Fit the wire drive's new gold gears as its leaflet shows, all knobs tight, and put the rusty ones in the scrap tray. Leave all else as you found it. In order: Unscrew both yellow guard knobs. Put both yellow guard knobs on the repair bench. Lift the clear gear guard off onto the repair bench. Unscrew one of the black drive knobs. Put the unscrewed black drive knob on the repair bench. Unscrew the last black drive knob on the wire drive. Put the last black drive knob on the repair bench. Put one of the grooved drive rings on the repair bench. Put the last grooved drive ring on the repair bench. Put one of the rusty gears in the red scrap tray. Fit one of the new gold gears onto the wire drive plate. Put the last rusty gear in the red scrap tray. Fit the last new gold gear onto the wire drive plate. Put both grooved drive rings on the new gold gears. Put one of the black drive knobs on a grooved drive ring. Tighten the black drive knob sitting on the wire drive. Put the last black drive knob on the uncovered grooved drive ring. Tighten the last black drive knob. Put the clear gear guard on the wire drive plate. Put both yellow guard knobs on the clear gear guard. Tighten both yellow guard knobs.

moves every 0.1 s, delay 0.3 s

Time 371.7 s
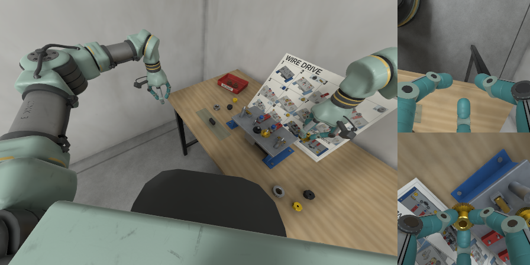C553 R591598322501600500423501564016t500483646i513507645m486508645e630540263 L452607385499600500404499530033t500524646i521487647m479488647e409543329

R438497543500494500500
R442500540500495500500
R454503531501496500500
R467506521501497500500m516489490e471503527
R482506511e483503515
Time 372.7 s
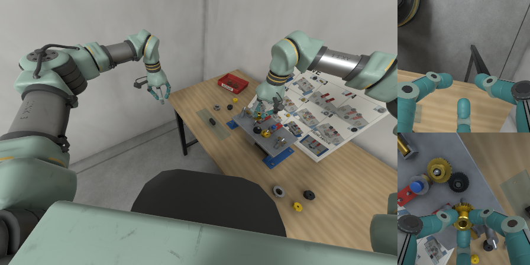C553 R559599346501600500417500556015t500483646i513507645m486508645e607539293 L452608385500600500404500530033t500524646i521487647m479488647e409543329

hold
hold
R501498498
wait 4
R501501499500500501500
R501504498
R501509498499500501500
R500513498
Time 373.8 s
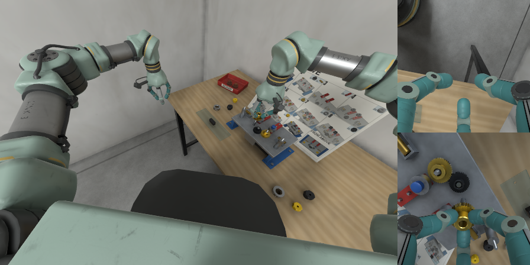C553 R560599346501600501417500556015t500483646i513507645m486508645e607539293 L452608385500600500404500530033t500524646i521487647m479488647e409543329

R500517499
R500520499
R500520499
R500518499
R500514499
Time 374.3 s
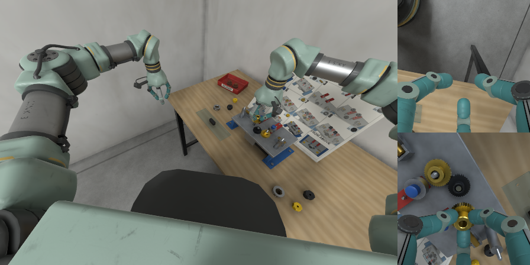C553 R560605346500600499417500556015t500483646i513507645m486508645e607543293 L452608385500600500404500530033t500524646i521487647m479488647e409543329

R500510499
R500506499
hold
hold
hold
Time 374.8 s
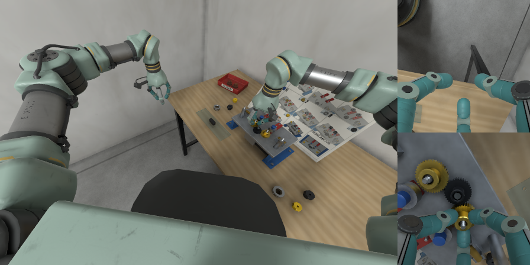C553 R560610346500600499417500556015t500483646i513507645m486508645e607547294 L452608385500600500404500530033t500524646i521487647m479488647e409544329

Rt500507497i492495496m508494496 L499499492t500509501i508496500m492496500
Rt500499500i499500500m501500500 L497499483
Rt500498500i501501500m499501500 L493498466t500508500m493496500
Rt500497500i502501500m498501500 L490498451
R500496498t500497500i503502500m497501500 L488498438
R500490498t500495500i505503500m495502500 L487499432
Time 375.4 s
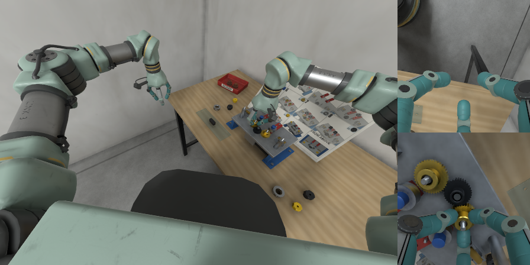C553 R560611346500600500417500556018t500482646i514508646m485509646e607547294 L451608381499600500404499530048t500532647i528484647m472484647e405543327

R500480498i506504501m495503501 L487498432
R500472497t500497501 L488498435
R501469488500497500500 L490498448
R503468476500493500500t500499501 L493499461
R506470458500488500500 L496499478
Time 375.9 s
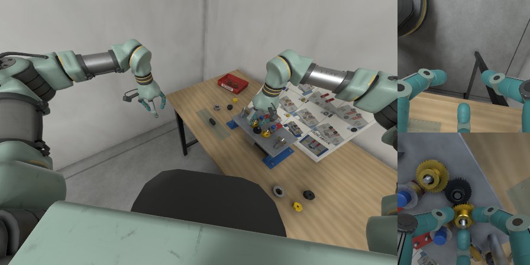C553 R560606346500600500417500556031t500476646i520512646m480511646e608544293 L445608357500600501404499530051t500533646i529483647m471484647e387544317

R508470443500485500500m499501500
R509473434500483500500
R509475432500484500500
R508481443500486500500
R506487457499490500500
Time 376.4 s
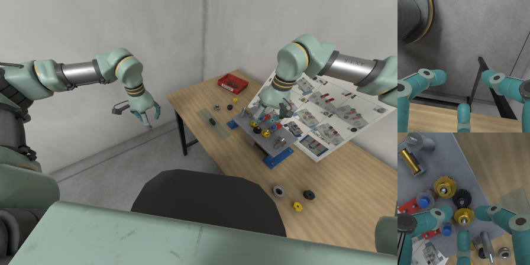C553 R561596333500600500411500545033t500475647i521512646m479512646e615538285 L443608348500600501404500530051t500533646i529483647m471484647e382545313

R503493475499494500500 L500499499
R501496488
hold
hold
hold
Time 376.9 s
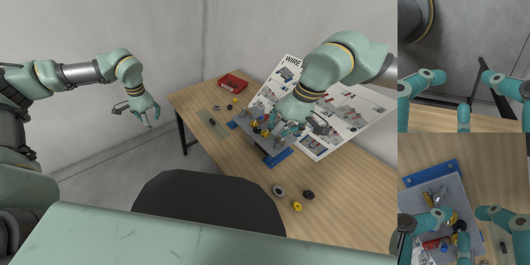C553 R563590315500600500405500531033t500475647i521512646m478513646e622535276 L443608348500600500404500530051t500533646i529483647m471484647e382545314

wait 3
L501498499
hold
hold
B501501498
B502505490
B504510479
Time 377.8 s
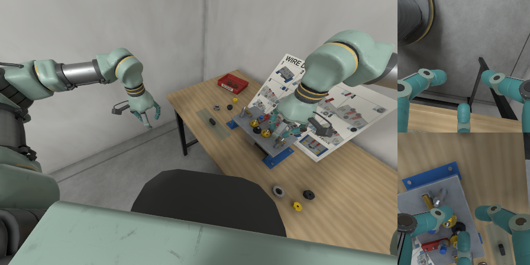C553 R563590315500600500405500530033t500475647i521512646m478513646e622535276 L443608348500600500404500530051t500533646i529483647m471484647e382545313

B506516467
B509521457
B512526447
B514530438
B516534430
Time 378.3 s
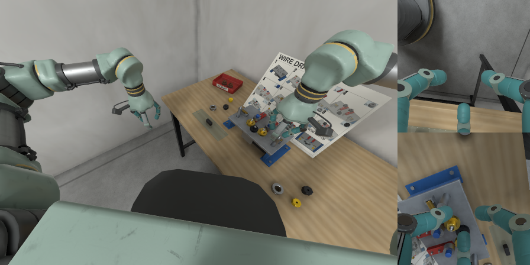C553 R563590315500600500405500530033t500475647i521512646m478513646e621535277 L443607348499600500404499530051t500533646i529483647m471484647e381545314

B517537423
B519539418
B520540414
B521541413
B520542413
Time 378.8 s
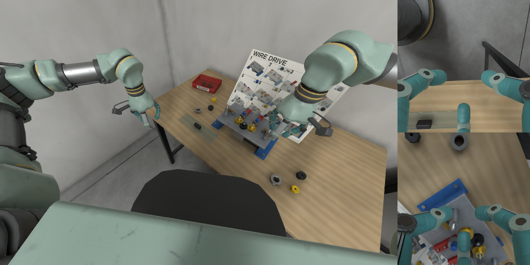C553 R563590315500600500405500530033t500475647i521512646m478513646e622535276 L443608348500600500404500530051t500533646i529483647m471484647e382545314

B520541415
B519539417
B518537422
B516534429
B514531437
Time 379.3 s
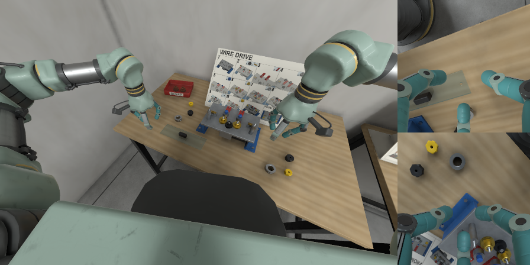C553 R563590315500600500405500530033t500475647i521512646m478513646e623535279 L443608348500600500404500530051t500533646i529483647m471484647e382545309

B512526445
B510522454
B507517465
L502498498500500500500 B504511477
B502505489
